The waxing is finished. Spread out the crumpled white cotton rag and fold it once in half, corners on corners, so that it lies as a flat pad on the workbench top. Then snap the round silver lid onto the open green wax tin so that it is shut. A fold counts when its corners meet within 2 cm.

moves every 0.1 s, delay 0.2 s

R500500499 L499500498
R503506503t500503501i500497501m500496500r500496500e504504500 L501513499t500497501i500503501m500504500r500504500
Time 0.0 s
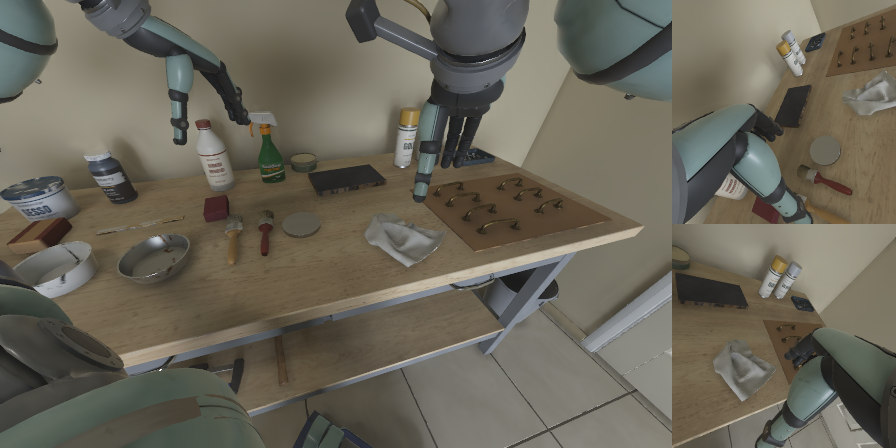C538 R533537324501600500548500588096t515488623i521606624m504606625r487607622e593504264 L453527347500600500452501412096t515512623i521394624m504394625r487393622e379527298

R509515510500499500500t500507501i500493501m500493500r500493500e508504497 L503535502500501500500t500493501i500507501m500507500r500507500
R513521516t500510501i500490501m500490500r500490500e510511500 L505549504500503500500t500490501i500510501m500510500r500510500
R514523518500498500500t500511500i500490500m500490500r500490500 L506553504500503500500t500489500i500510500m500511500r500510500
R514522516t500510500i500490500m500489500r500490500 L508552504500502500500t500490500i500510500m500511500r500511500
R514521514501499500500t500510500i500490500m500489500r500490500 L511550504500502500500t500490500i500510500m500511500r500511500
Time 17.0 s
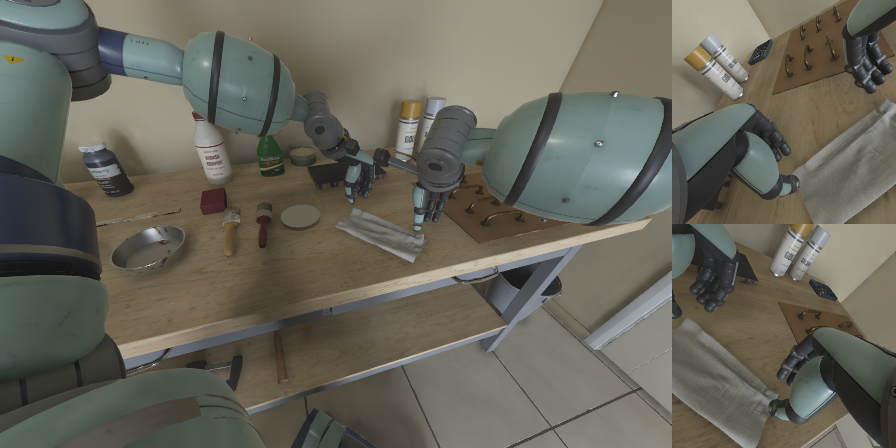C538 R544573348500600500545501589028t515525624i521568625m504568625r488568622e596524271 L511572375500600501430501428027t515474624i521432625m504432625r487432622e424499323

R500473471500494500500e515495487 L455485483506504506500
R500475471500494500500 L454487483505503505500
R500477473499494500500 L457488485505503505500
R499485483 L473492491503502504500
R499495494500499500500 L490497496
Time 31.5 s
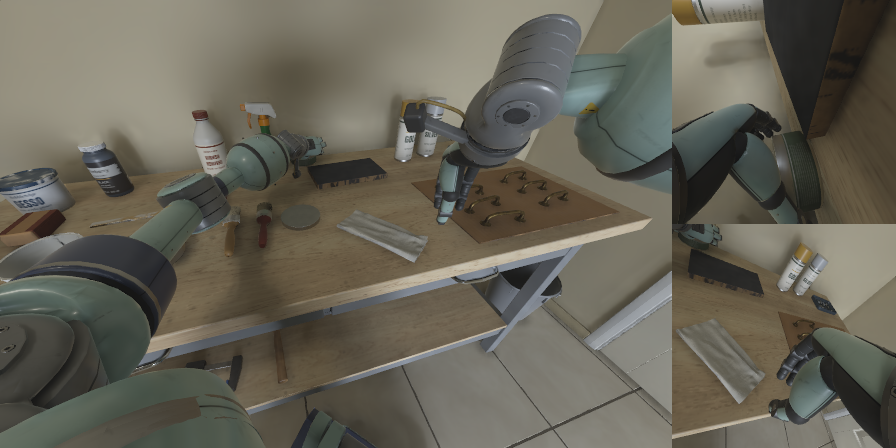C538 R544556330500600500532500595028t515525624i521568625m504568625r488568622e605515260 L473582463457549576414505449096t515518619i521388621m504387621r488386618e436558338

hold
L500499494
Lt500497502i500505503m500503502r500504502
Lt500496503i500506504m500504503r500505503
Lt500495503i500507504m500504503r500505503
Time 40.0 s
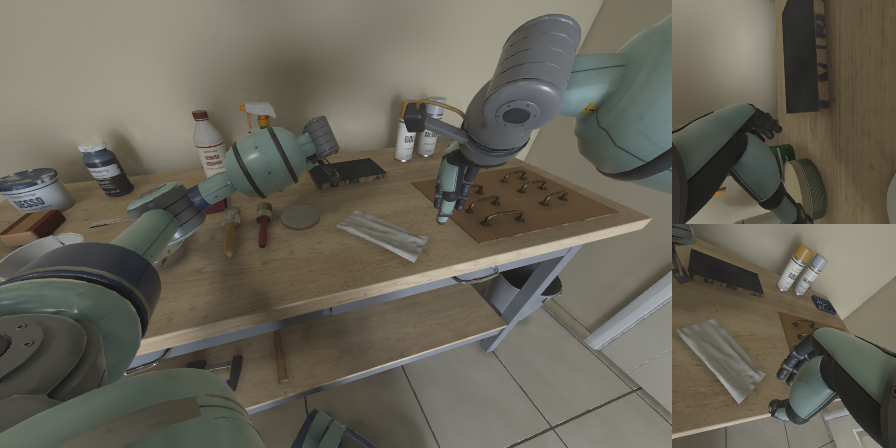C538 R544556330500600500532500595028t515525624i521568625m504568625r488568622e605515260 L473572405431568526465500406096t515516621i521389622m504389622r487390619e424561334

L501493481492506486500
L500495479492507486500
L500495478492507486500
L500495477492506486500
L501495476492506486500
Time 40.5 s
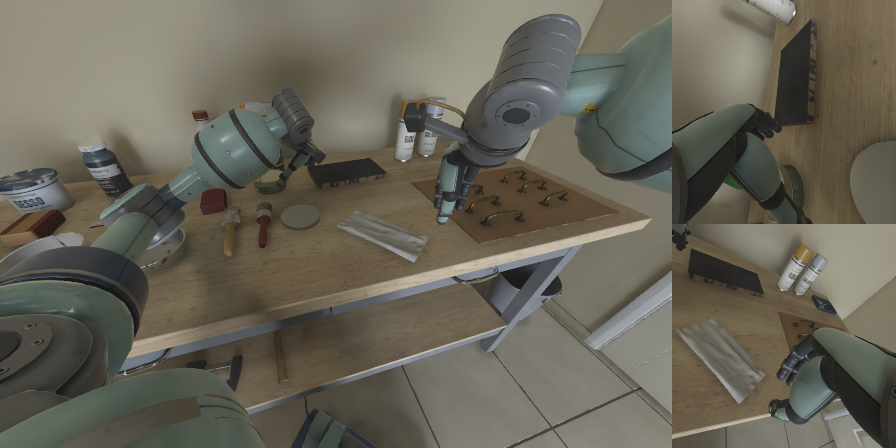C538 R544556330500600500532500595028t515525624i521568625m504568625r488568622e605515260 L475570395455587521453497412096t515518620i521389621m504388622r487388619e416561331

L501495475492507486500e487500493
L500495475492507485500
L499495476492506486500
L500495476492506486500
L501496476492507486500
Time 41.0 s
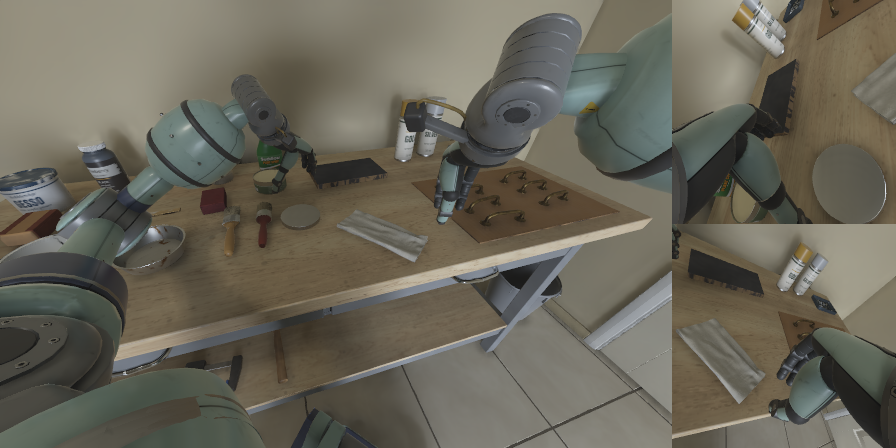C538 R544556330500600500532500595028t515525624i521568625m504568625r488568622e606515260 L477568382482598511441499419096t515518620i521389621m504388622r487388619e405560325

L500497480493506488500
L499498490
L499499497
R500500499 L499499499
hold
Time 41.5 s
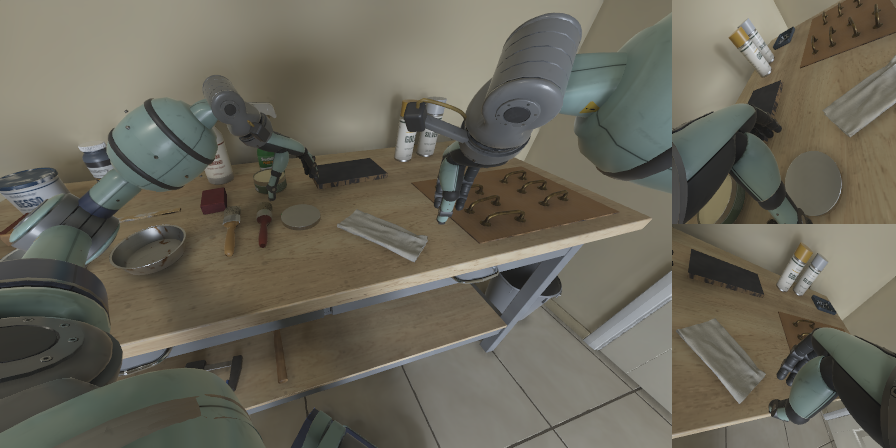C538 R544555330500600500532500595028t515525624i521568625m504568625r488568622e606515260 L478567373501600502434502425096t515518620i521389621m504388622r487388619e396559318

L499504499t500498502i500503502m500503502r500503502
L500515499t500498501i500503501m500501500
L501524499t500491503i500507503m500503501
L501526499501500501500t500498500i500502500m500499500r500501500
L501524499t500501500m500501501
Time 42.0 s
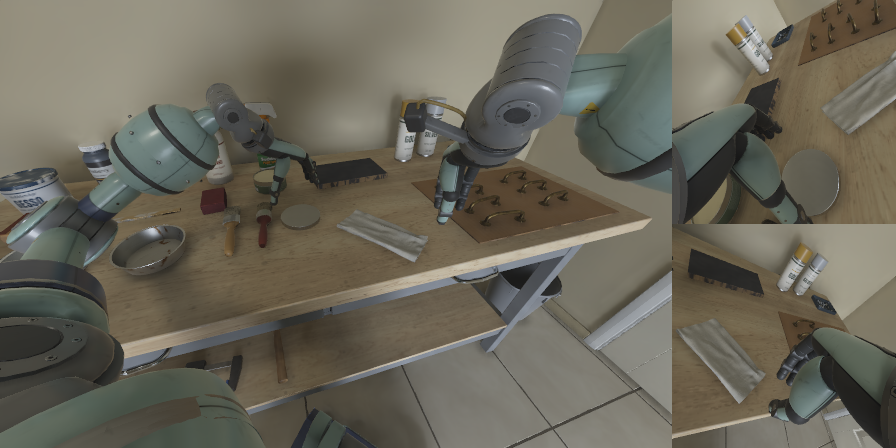C538 R544556330500600500532500595028t515525624i521568625m504568625r488568622e606515260 L478571373501600501434502425096t515516621i521392623m504390623r487390620e395559317

L500522499
L499520499t500501500
L499516499
L499511498
hold
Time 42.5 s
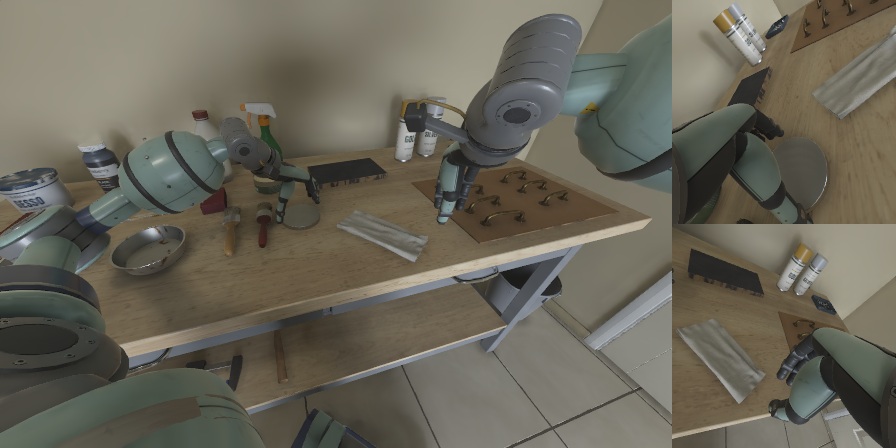C538 R545556330500600500532500595028t515525624i521568625m504568625r488568622e606515260 L479584373500600502434501425096t515515622i521396625m504391624r487391620e393561314

hold
hold
hold
L499500499
L499501500
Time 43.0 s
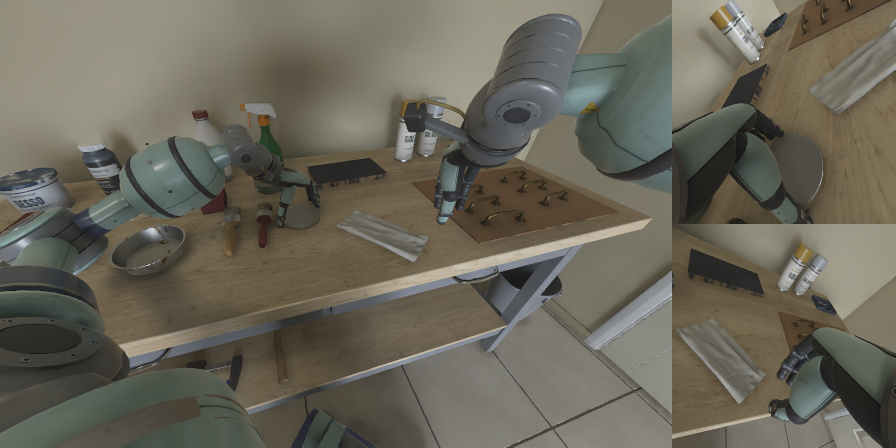C538 R545556330500600500532500595028t515525624i521568625m504568625r488568622e606515260 L479586373500600502434501425096t515515622i521396625m504391624r487391620e392562313

hold
L498501499
L498502499
L498502499i500498499
L499502499i500495498
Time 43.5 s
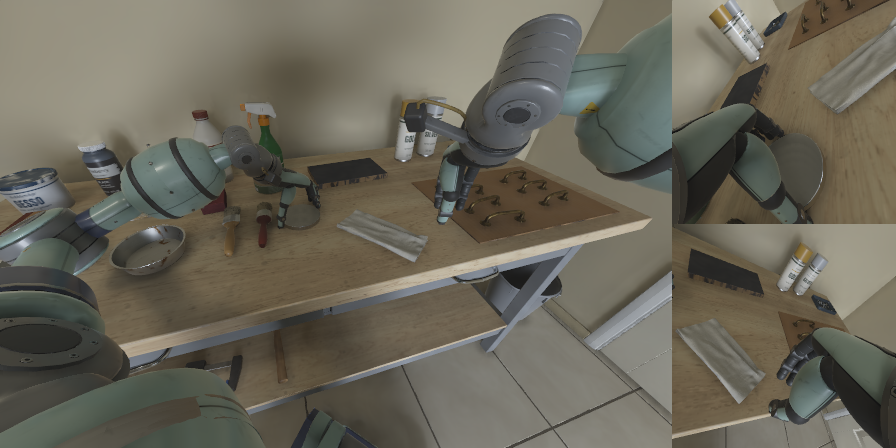C538 R544556330500600500532500595028t515525624i521568625m504568625r488568622e606515260 L479587373500600502434501425096t515515622i521396625m504391624r487391620e392562313

L499502499i500495498
hold
L498501499
L498502498
L499502498
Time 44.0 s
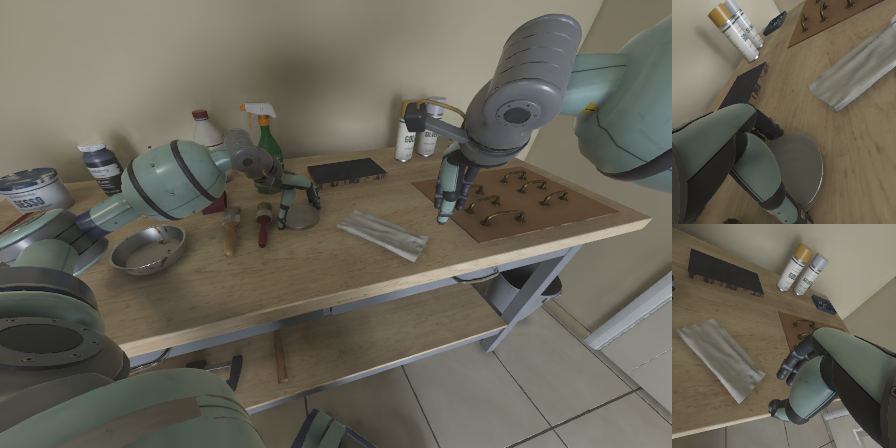C538 R544556330500600500532500595028t515525624i521568625m504568625r488568622e606515260 L479588373500600502434501425096t515515622i521395624m504391624r487391620e392562313

L499502499
L499502499
L499499498
hold
hold
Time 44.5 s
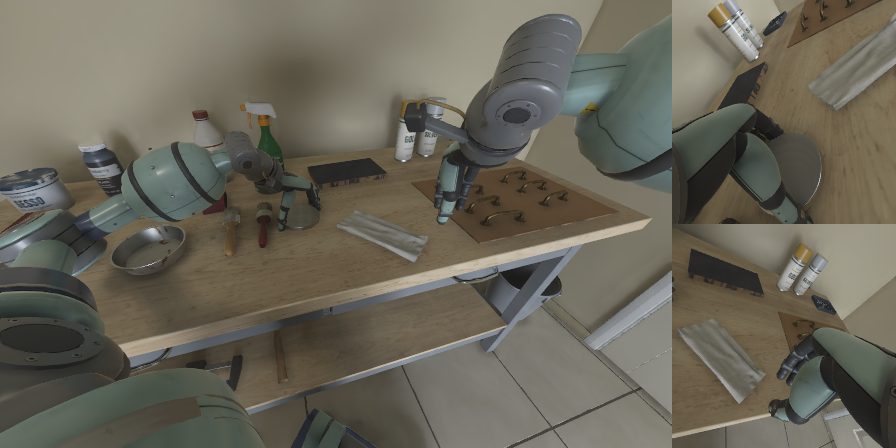C538 R545556330500600500532500595028t515525624i521568625m504568625r488568622e606515260 L479589373500600503434502424096t515515622i521394624m504391623r487391620e392562313

hold
L498500499
hold
Lt500497502i500504502m500503502r500503502
Lt500496502i500506501m500504502r500504502
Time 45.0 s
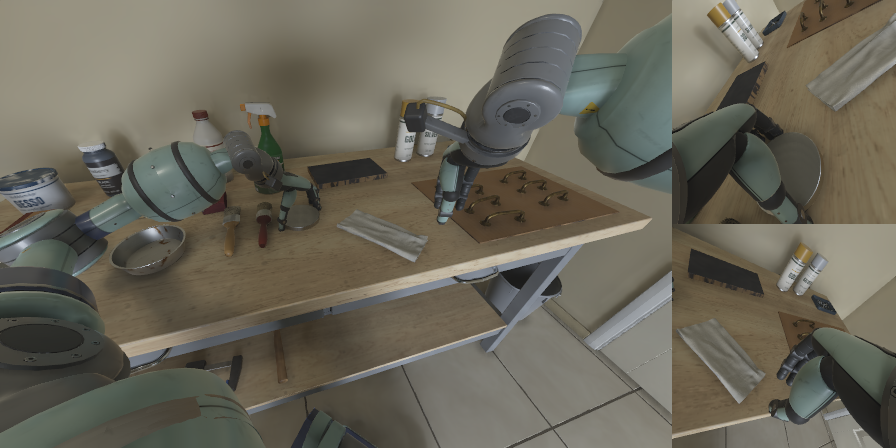C538 R544556330500600500532500595028t515525624i521568625m504568625r488568622e606515260 L479589373500600502434502425096t515515622i521394624m504391624r487391620e392562313

Lt500495502m500505501r500505501
L498500499t500498501i500503501m500506501r500505500
Lt501500500i500500501r500504500
Lr500505500
Lm500506500r500505500
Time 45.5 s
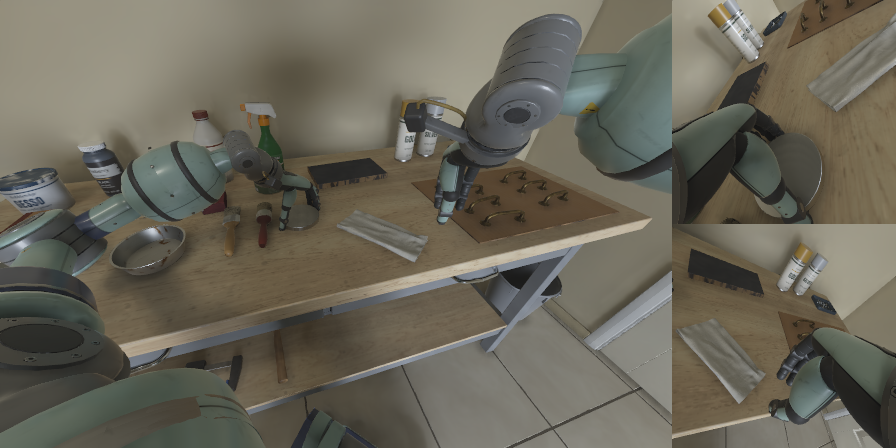C538 R544556330500600500532500595028t515525624i521568625m504568625r488568622e606515260 L479588373500600502434502425096t515513623i521398625m504394625r488397622e392562313

Lt500499500i500498499r500505500
Lm500506500r500505500
Lm500506500r500505500
Lm500506501r500505500
Lt499492503i500498500m500501501r500498500
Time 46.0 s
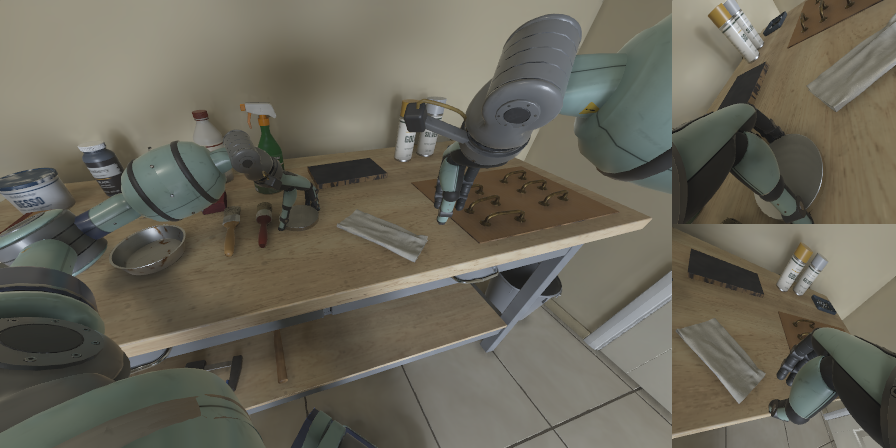C538 R544556330500600500532500595028t515525624i521568625m504568625r488568622e606515260 L479588373500600502434502425096t516515622i521399626m504399625r488405622e392562313

Lt499488504i501500500m500501501r500496500
Lr500497500
Lt500492502i500501500m500504500r500502500
R500500499 Lt500493502i499502501r500501500
hold
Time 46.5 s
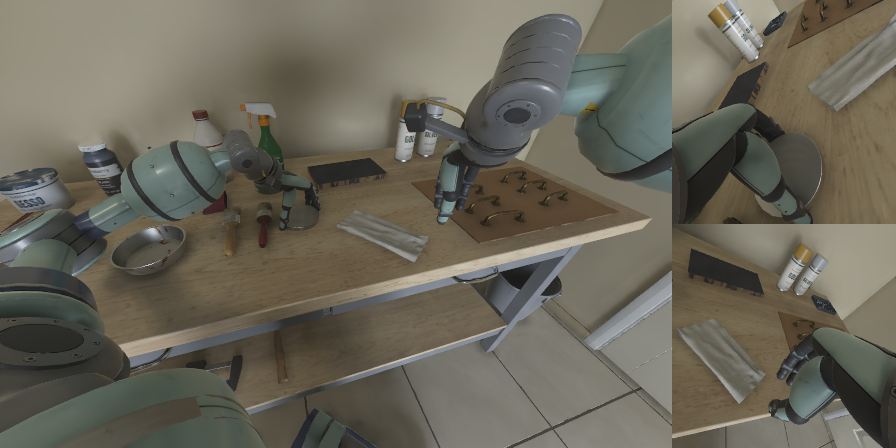C538 R545556330500600500532500595028t515525624i521568625m504568625r488568622e606515260 L479588373500600502434502425096t515511623i521398625m504398625r487403622e392562313

hold
R499499499
L498497500
L498491500
L498483501
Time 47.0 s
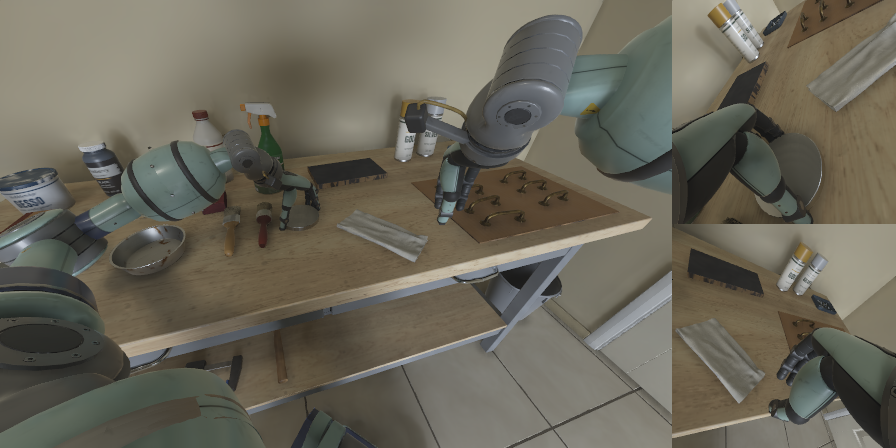C538 R545556330500600500532500595028t515525624i521568625m504568625r488568622e606515260 L479588373500600502434502425096t515512623i521398625m504398625r487403621e392562313

L497476502
L494472506
L489470513
L483475522500502500500
L478484530501506500500t500494502i500503501m500506501r500501500
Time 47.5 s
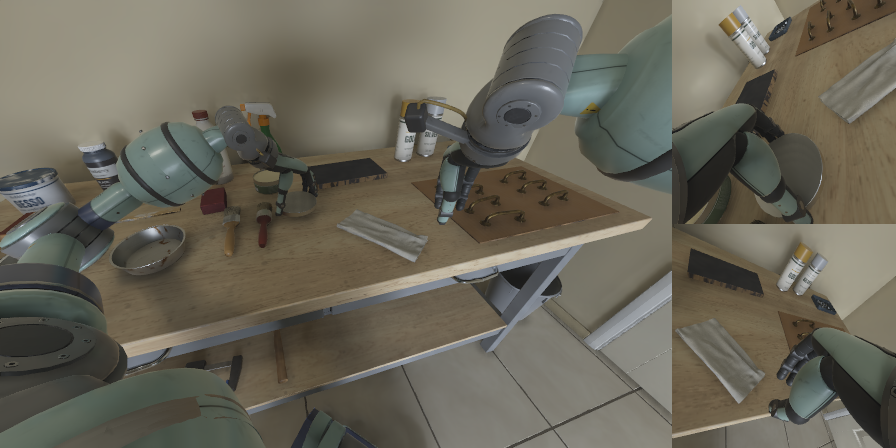C538 R545556330500600500532500595028t515525624i521568625m504568625r488568622e606515260 L477577376500600502434501425096t515511623i521398625m504398625r487403621e394561315

L475492535501508500500
L473497536501508501500
L473500536501508501500
L473501536501509500500
L474501534501508500500
